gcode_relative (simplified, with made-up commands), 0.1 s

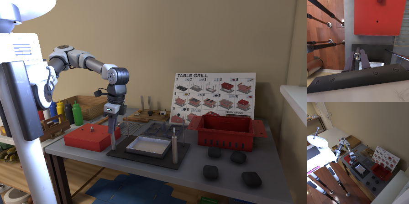R 453 -130 109, -6 23 -97, 97 26 0, 17. Base. Camera -128 -604 423, 87 42 -28, 41 -91 -6

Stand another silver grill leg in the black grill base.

G91 G1 X0.1 Y-0.4 Z-2.0 A0.0 B0.0 C0.0 S0.0
